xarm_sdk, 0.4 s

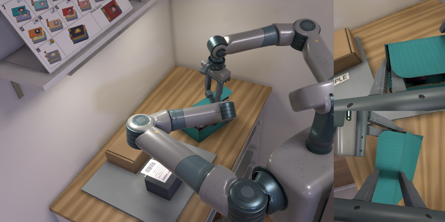R 632 -77 193, 11 2 -99, 99 13 11, 50. L 635 32 112, 75 10 -66, 13 -99 0, 9. Base. Camera -317 650 1161, 67 -35 -66, -53 -84 -9
right.set_servo_cartesian([632.0, -76.9, 193.0, 173.8, -0.3, 97.7])
right.set_gripper_position(333)
left.set_servo_cartesian([635.3, 31.9, 111.8, -179.7, -48.9, 7.0])
left.set_gripper_position(58)
base.move(0.0, 0.0, 0.0)

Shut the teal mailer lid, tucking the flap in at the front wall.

right.set_servo_cartesian([632.0, -76.5, 185.2, 173.8, -0.4, 97.8])
left.set_servo_cartesian([632.5, 32.9, 110.9, -180.4, -49.1, 7.5])
left.set_gripper_position(106)
base.move(0.2, 0.0, 0.0)
